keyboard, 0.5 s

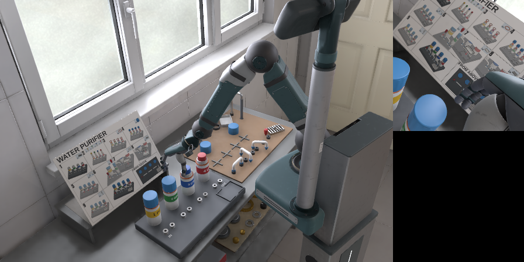R -150 973 1131, -8 99 -14, -88 0 47, 68, tips 15 6 124, 21 88 126, 5 88 125. Base. Camera 1166, -4 57 82, 100 6 0

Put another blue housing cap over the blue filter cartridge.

> d66 r1 w90 e13
